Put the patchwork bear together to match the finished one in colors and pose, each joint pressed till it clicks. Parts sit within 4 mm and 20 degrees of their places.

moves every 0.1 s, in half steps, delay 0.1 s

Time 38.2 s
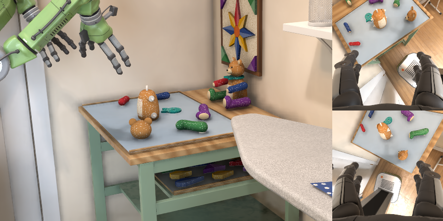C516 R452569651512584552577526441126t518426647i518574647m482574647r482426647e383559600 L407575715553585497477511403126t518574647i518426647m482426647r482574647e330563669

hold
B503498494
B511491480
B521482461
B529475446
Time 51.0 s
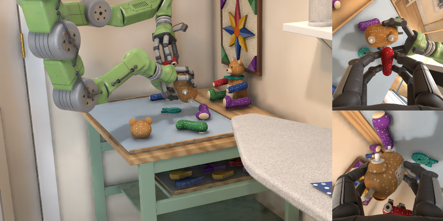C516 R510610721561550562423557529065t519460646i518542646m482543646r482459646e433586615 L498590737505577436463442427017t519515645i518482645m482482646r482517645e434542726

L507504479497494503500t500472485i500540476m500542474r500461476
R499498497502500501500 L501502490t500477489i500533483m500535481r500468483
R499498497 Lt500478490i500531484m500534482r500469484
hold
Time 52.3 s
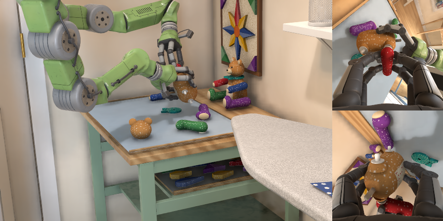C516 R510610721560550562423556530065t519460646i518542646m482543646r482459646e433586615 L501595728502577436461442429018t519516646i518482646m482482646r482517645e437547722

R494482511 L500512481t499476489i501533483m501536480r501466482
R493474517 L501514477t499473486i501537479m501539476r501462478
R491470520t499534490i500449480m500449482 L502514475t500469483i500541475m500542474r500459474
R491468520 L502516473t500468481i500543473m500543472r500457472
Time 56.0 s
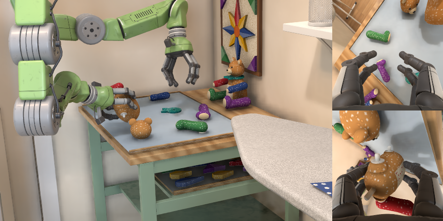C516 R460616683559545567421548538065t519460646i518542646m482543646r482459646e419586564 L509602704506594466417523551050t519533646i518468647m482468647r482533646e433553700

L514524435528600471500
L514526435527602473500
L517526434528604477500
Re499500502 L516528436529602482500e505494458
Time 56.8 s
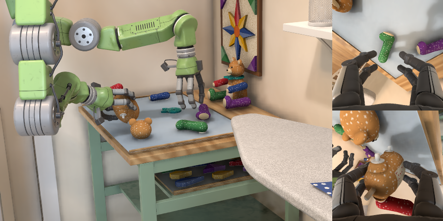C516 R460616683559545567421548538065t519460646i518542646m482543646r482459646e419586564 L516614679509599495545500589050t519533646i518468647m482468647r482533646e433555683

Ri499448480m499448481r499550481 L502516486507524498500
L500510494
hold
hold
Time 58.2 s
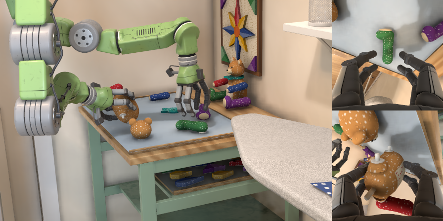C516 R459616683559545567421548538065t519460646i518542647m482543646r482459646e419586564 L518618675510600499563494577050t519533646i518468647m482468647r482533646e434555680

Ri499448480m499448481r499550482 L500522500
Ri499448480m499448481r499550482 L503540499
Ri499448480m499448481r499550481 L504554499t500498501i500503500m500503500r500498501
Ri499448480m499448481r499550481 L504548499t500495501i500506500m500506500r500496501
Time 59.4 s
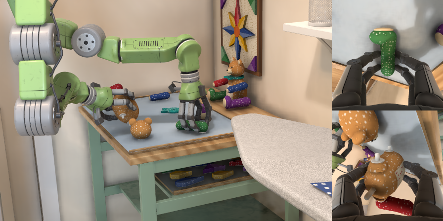C516 R459616683559545567421548538065t519461646i518542647m482543646r482459646e419586564 L519631675510599499564494577030t519523647i518477647m482477647r482524647e436559680

Ri498448480m498448481r498550482 Lt500465482i500547471m500546471r500453472
Ri498448480m498449481r498550482 Lt500466482r500455473
Ri498448480m498449481r498550482 Li500545472m500543473
Ri498448480m498449481r498550482
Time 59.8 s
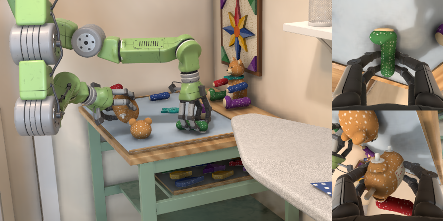C516 R459616683559545567421548538065t519461646i518542647m482543646r482459646e419586564 L519631675510599499564494577026t518521646i518479646m482480646r482521646e436559680

Ri498448480m498449481r498550482 Lt500472487i500539479m500537480r500463481
Ri499448480m498449481r498550482 Lt500476489i500534483m500532484r500468485
Ri499448480m498449481r498550482
Ri499448480m498449481r498550482
Ri499448480m498449481r499550482
Ri499448480m498449481r499550482
Ri499448480m498449481r499550482
Ri499448480m499449481r499550482
Ri499448480m499449481r499550482
Ri499448480m499449481r499550482
Ri499448480m499449481r499550482
Ri499448480m499449481r499550482 L497492501
Ri499448480m499449481r499550482 L496480501498500499500
Ri499448480m499449481r499550482 L491462508494498500500
Ri499448480m499449481r499550482 L486444517489494501500
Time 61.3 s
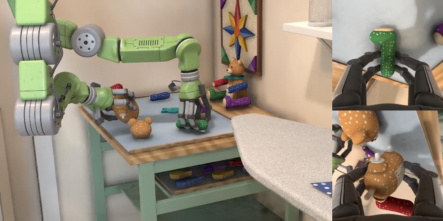C516 R459616683559545567421548538065t519461646i518542647m482543646r482459646e419586564 L519630675511599499564494577027t518521646i518479646m482480646r482521646e436559680

Ri499448480m499449481r499550482 L475424532480488502500t500474488i500536481m500534483r500466483
R500496500i499448480m499449481r499550482 L463410545472482504500t500471486i500540478m500538479r500462480
R509490499499502502500i499448480m499449481r499550482 L454400559462478507500t500468484i500544474m500542476r500458476
R523482495499504502500i499448480m499449481r499550482e496500501 L447396567457476509500t500467482i500545472m500543474r500457474e476466555
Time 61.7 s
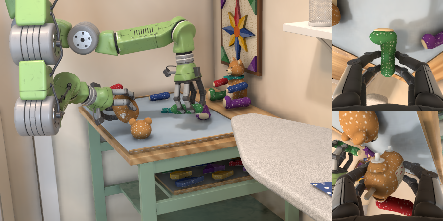C516 R459616683559545567421548538065t519461646i518542647m482543646r482459646e419586564 L515615681510599487558505582026t518521646i518479646m482480646r482521646e431557685

R548470488499508502500i499448480m499449481r499550482 L447398567457476511500
R574460479501510503500i499448480m499449481r499550482 L449406561458478512500
R598454475501512503500i499448480m499449481r499550482 L459430544465482512500
R610456470502516501500i499448480m499449481r499550482 L469456526474486511500
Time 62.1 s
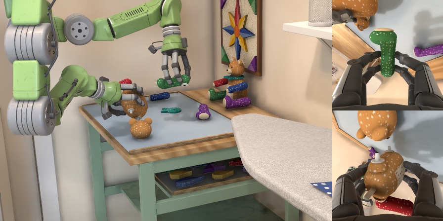C516 R469611681561547564422547541065t519461646i518542647m482543646r482459646e415586565 L504595693509591460543532585026t518521646i518479646m482480646r482521646e426551696

R615464469502516501500i499448480m499449481r499550482 L479482506483492507500
R608478471501516503500i499448480m499449481r499550482 L489500494t501469485i500543475m500541477r500460478
R585488477501512503500i499448480m499449481r499550482 L494506492t501475489i500535482m500533484r500468484
R560496483500510500500i499448480m499449481r499550482 L497504495499500502500t500476489i500534483m500532485r500469485
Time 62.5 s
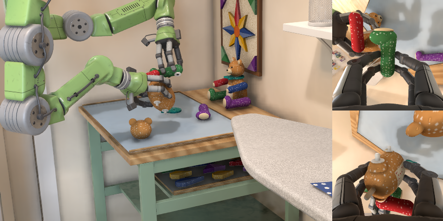C516 R492604675566547558425545549065t519461646i518542647m482543646r482459646e409588575 L500590696508586449535545582026t518521646i518479646m482480646r482521646e424549699

R530498491i499448480m499449481r499550482
R510498495i499448480m499449481r499550482
R501498498i499448480m499449481r499550482
Ri499448480m499449481r499550482
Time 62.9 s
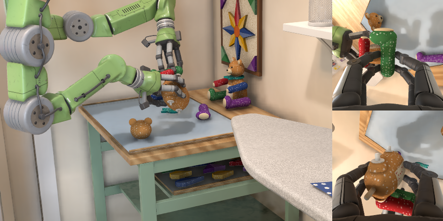C516 R500604673569547555427544552065t519461646i518542647m482543646r482459646e410588579 L500590695508586449535546582027t518521646i518479646m482480646r482521646e424550699

Ri499448480m499449481r499550482
Ri499448480m499449481r499550482 L498498499
Ri499448480m499449481r499550482
Ri499448480m499449481r499550482
Ri499448480m499449481r499550482
Ri499448480m499449481r499550482 L497498497
Ri499448480m499449481r499550482
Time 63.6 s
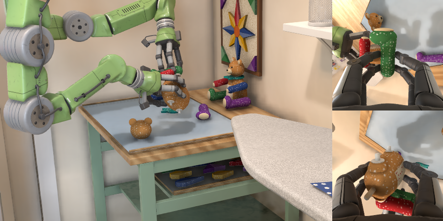C516 R501604673569547555427545552065t519461646i518542647m482543646r482459646e410589579 L500590695508586449535546582027t518521646i518479646m482480646r482521646e424550699

Ri499448480m499449481r499550482
Ri499448480m499449481r499550482
Ri499448480m499449481r499550482
Ri499448480m499449481r499550482 L499500497503500499500
Ri499448480m499449481r499550482 L500504494504500499500
Ri499448480m499449481r499550482 L500510487506500500500
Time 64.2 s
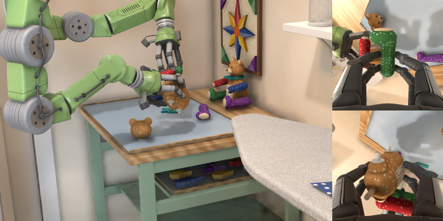C516 R501604673569547555427545552065t519461646i518542647m482543646r482459646e410589579 L500590695508586450535545582027t518521646i518479646m482480646r482521646e424550699

Ri499448480m499449481r499550482 L499516483506500500500
Ri499448480m499449481r499550482 L500518481
R498496499i499448480m499449481r499550482 L498518480502500501500
R497494503i499448480m499449481r499550482 L497516482
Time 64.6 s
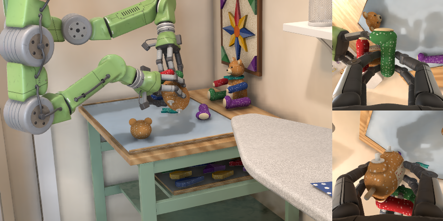C516 R501604673569547555427545552065t519461646i518542647m482543646r482459646e410589579 L500594692508588453535542584027t518521646i518479646m482480646r482521646e423552697

R498488508i499448480m499449481r499550482 L499516485
R498482512i499449480m499449481r499550482 L499516485t501474488i499536481m499534483r499466484
R499474516 L497518482t501471485i499540477m499538479r499462480
R498470520 L496520480t500468483i500543473m500542474r500458475
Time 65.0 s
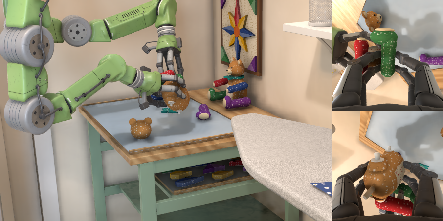C516 R501604673569548554427544552065t520460646i518541647m482543646r482459646e410589579 L500596690507588453535542584026t518522646i518480646m482480646r482521646e423553696

R497468522 L497522478t500466482i500544471m500544472r500456473
R498470518 L497518478i500544472r500456474
R500476515 L497512482m500543473
R498484508 L495506488
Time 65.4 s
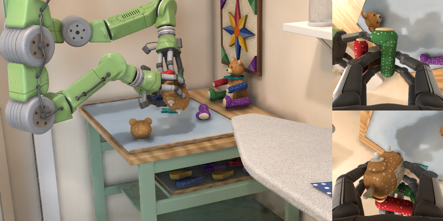C516 R500604673568549554427545552066t520460646i518541647m482542646r482459646e411589580 L500596690507588453536542583026t518522646i518480646m482481645r482521645e423553696

R497492501 L495500494
R499498497 L496496499
R499500497 L497494501
hold
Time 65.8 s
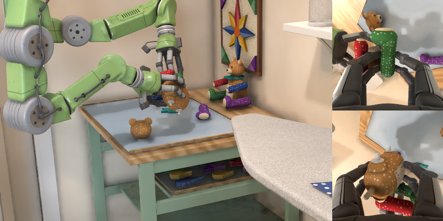C516 R500604672568548555427544552065t520460646i518541647m482543646r482459646e410588579 L500595690507588453536542583026t518522646i518480646m482481645r482521645e423553696

R498500499
Lt500472487i500538480m500537480r500463481
Lt500476490i500533484m500532485r500468485
hold
hold
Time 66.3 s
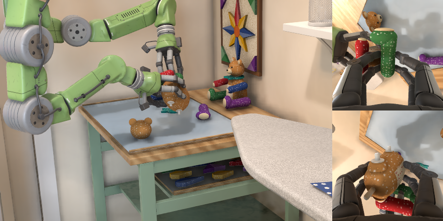C516 R500604672569547555427545552065t520460646i518541647m482543646r482459646e410588579 L500595690507588453535542584027t518522646i518479646m482480645r482521646e423553696

R497494501 L499500497
R499492504 L499504496
R499488508 L499508491
R498482512 L498512487t500472487i500537480m500536480r500463480
R497476516 L497516482t500469485i500541476m500540476r500459477
